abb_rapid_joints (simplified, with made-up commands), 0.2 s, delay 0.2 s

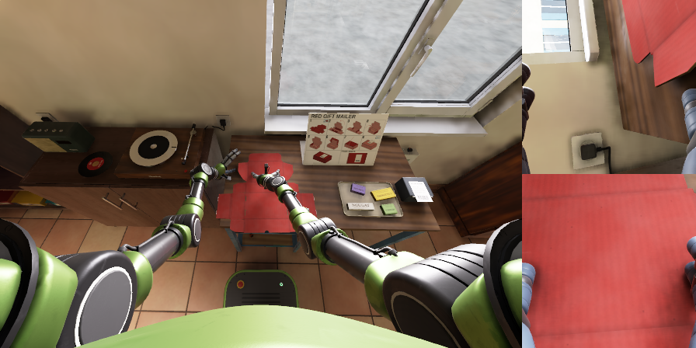R joints -17 21 42 70 -27 31, 684 -26 19, 75 -4 -66, 0 -100 5, 126, tips 0 -76 145, 12 74 147, -12 75 146. L joints 6 23 47 34 -47 -68, 717 143 89, 72 -65 -24, -13 21 -97, 126, tips 0 75 145, 12 -74 147, -12 -74 147. Torso joints 714. Base. Head 0 58. Camera 99 1 946, 53 0 -85, 0 -100 0
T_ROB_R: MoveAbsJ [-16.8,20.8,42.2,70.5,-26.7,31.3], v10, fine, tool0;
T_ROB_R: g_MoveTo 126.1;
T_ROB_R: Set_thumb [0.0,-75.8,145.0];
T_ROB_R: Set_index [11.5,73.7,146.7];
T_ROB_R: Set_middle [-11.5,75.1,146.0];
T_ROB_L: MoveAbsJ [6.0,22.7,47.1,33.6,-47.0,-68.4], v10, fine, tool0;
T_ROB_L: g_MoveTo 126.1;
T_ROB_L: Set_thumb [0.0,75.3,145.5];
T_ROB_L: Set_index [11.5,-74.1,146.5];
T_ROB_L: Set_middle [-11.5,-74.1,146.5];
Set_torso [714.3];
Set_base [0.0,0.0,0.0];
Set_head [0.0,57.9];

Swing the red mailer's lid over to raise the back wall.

T_ROB_R: MoveAbsJ [-16.7,12.6,57.1,63.1,-30.6,38.7], v300, fine, tool0;
T_ROB_R: g_MoveTo 122.7;
T_ROB_R: Set_thumb [0.0,-71.8,146.5];
T_ROB_R: Set_index [11.5,73.6,146.8];
T_ROB_R: Set_middle [-11.5,61.2,150.9];
T_ROB_L: MoveAbsJ [6.0,22.1,48.3,33.4,-47.4,-68.0], v30, fine, tool0;
T_ROB_L: Set_thumb [0.0,74.8,145.3];
Set_base [0.1,0.0,0.0];
